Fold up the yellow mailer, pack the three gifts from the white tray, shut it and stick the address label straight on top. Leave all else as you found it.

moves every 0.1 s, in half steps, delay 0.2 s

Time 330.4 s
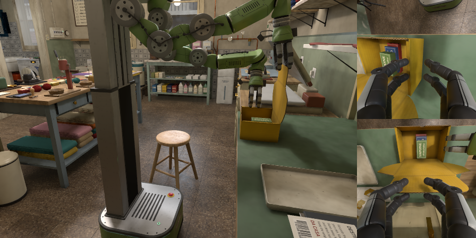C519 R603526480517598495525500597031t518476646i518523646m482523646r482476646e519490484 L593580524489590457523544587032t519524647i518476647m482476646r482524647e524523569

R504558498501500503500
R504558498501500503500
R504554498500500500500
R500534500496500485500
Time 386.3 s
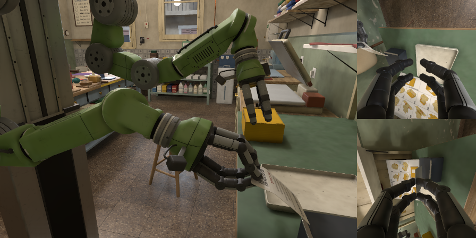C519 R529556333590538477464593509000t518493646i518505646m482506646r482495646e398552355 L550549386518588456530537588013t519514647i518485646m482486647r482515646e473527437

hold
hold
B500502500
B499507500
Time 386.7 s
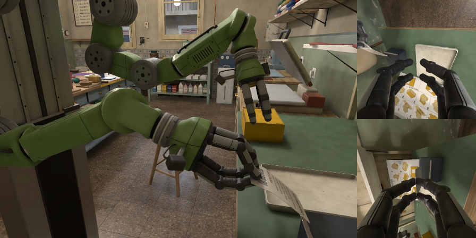C519 R529556333590538477464593509000t518494646i518505646m482506646r482495646e398552355 L550549386518588456530537588013t519514647i518485646m482486647r482515646e473527437

B498514501
B496523501
B495531502
B494538502
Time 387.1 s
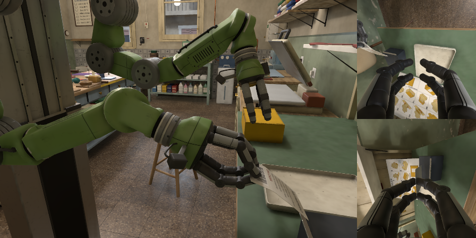C519 R530556338590538477464593510000t518494646i518505646m482506646r482495646e400552360 L551549391518588457530537588013t519514647i518485646m482486647r482515646e474527442

B494544502
B493551502
B492556503
B490560503
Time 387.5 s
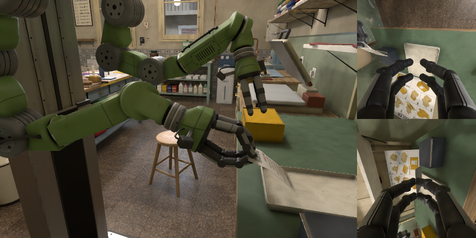C519 R533555354590538478464593509000t518494646i518505646m482506646r482495646e402552372 L554549407519588457529537588013t519514647i518485646m482486647r482515646e476527454

B490564503
B490567503
B490569504
B489570504
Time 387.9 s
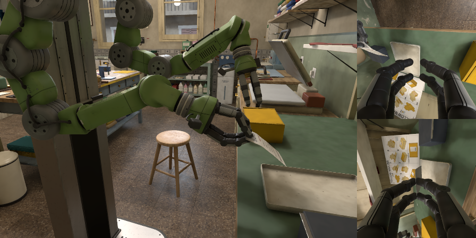C519 R540555383590538478463593509000t518494646i518505646m482506646r482495646e409552402 L560549436519588457528537588013t519514647i518485646m482486647r482515646e483527486

B489569503
B489568503
B490566503
B491564503
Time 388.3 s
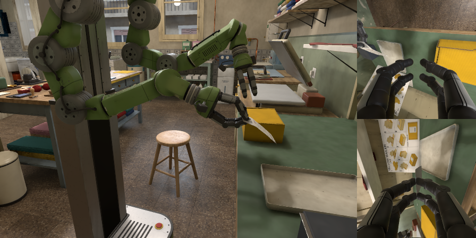C519 R546556413590538479463593508000t518494646i518505646m482506646r482495646e415552431 L566549466519588457527537589013t519514647i518485646m482486647r482515646e488527514

B491560503
B491555503
B492549503
B494543502
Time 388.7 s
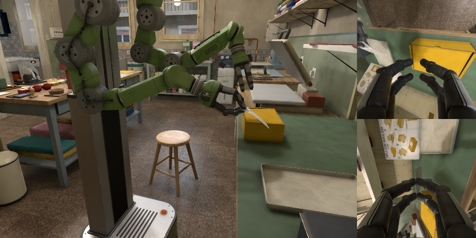C519 R552556439590538480463593508000t518494646i518505646m482506646r482495646e421552455 L571549493520588457527538589013t519514647i518485646m482486647r482515646e492527540

B495537502
B496530501
B497522501
B498513500
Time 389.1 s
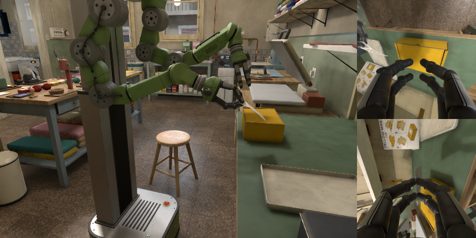C519 R555556455591538480463593508000t518494646i518505646m482506646r482495646e424552471 L574549509520588457526538589013t519514647i518485646m482486647r482515646e495527556

hold
hold
hold
hold
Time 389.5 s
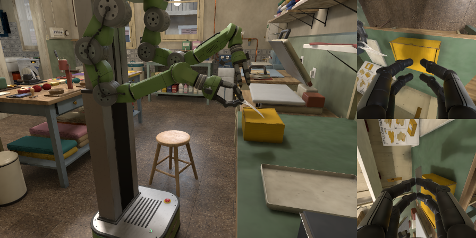C519 R556555459591538480463593508000t518494646i518505646m482506646r482495646e424552474 L575549513520588457526538589013t519514647i518485646m482486647r482515646e496527559

hold
hold
hold
hold
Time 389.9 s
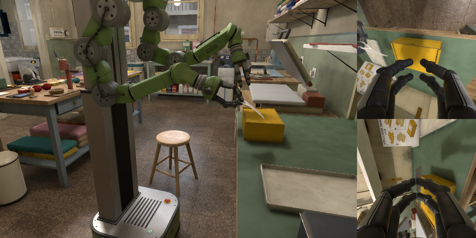C519 R555556458591538480463593508000t518494646i518505646m482506646r482495646e424552474 L574549512520588457526537589013t519514647i518485646m482486647r482515646e495527559

hold
hold
R521502538502500501500 L534512477493510503500
R546506576503498502500t500513493i500487494 L572524454488522504500
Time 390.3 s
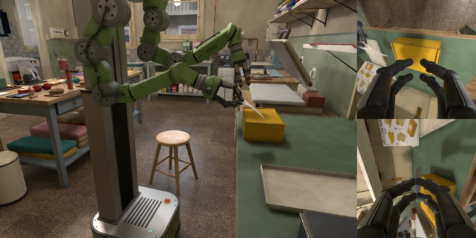C519 R555556458591538480463593508000t518494646i518505646m482506646r482495646e424552474 L574549512520588457526537589013t519514647i518485646m482486647r482515646e495527559

R561510596 L592532441487528506500
R561512596502496501500 L595534441484528506500
R558510596501496503500 L592534441484528506500
R550508591499498504500 L583528444483526503500
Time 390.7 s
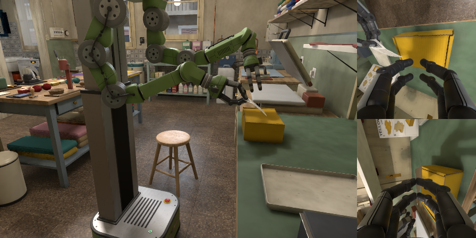C519 R565557473590539482462592509000t518494646i518505646m482506646r482495646e433553473 L588554502509585449537545581013t519514647i518485646m482486647r482515646e509525556

R528502559498500503500 L549514466
R508500524 L516502487495504497500
hold
R494496498
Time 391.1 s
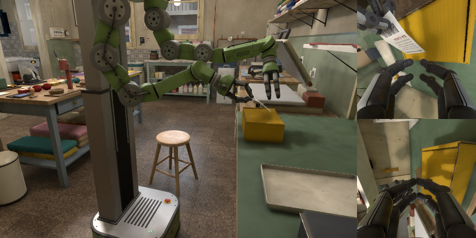C519 R574559487590541482460591508000t518494646i518505646m482506646r482495646e446553476 L602559493498581441547553571013t519514647i518485646m482486647r482515646e529517551

hold
hold
R501502498 L503502499
R502502497
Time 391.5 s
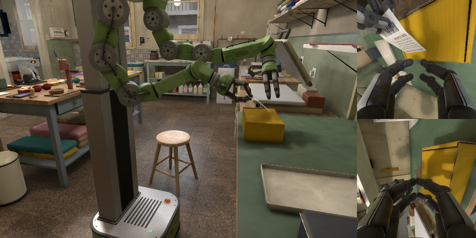C519 R574559487590541482460591508000t518494646i518505646m482506646r482495646e446553476 L602559493499580440547553571013t519514647i518485646m482486647r482515646e528517551

hold
hold
hold
hold
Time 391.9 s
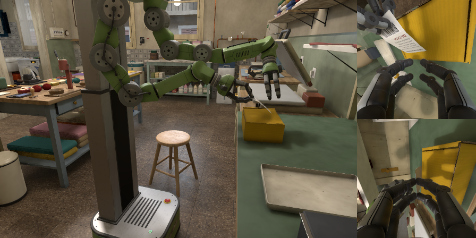C519 R574559487590541482460591508000t518494646i518505646m482506646r482495646e446553476 L602559493499580440547553571013t519514647i518485646m482486647r482515646e528517551

R516520501498504496500 L494506487
R532542502496508495500 L492514473502500501500
R526548501499506502500 L490516465
R510538499502502511500 L490514465
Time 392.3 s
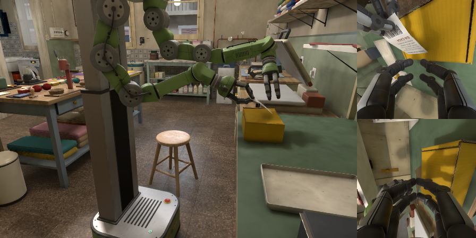C519 R577563487590539479462592507000t518494646i518505646m482506646r482495646e449554477 L601561490499580441547553571013t519514647i518485646m482486647r482515646e528518549

R497528498503500517500 L488516468
R493518500503500517500 L487518469
R492514502503500517500 L488520471
R493514503503500517500 L490518472
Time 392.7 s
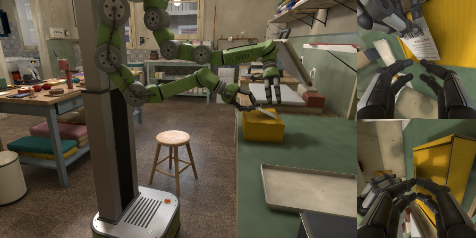C519 R579570487586546479455589509000t518494646i518505646m482506646r482495646e451553478 L600564484499581441547553571013t519514647i518485646m482486647r482515646e528518547

R497510501502500511500 L495510482
R498502499
hold
hold
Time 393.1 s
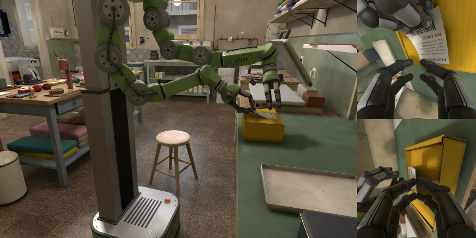C519 R578573487582554480447584511000t518494646i518505646m482506646r482495646e454552478 L599567479499581441547553571013t519514647i518485646m482486647r482515646e527519544

hold
hold
R497498501 L496498499
R496498502 L494496501
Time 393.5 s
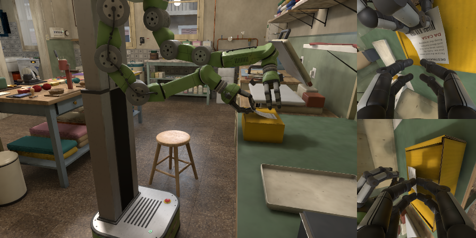C519 R578572487582554480447584511000t518494646i518505646m482506646r482495646e454552478 L599567480499581441547553571013t519514647i518485646m482486647r482515646e527520545

hold
hold
R497498501
hold
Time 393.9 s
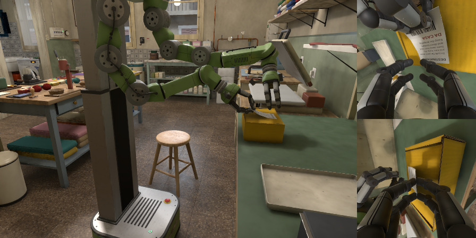C519 R577572487582554480447584511000t518494646i518505646m482506646r482495646e453552478 L598567480499581441547553571013t519514647i518485646m482486647r482515646e527520545

L497504501
L494514501
L493524500500498500500
L492526502
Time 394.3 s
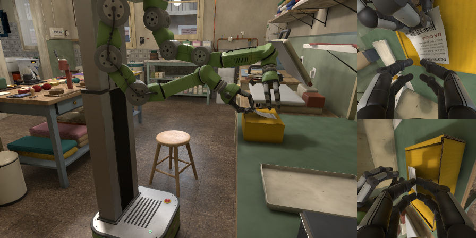C519 R577572487582554480447584511000t518494646i518505646m482506646r482495646e453552478 L598568480499581441547553571013t519514647i518485646m482486647r482515646e527520545

L494524501
L497520501501498498500
L497518501
L496518499
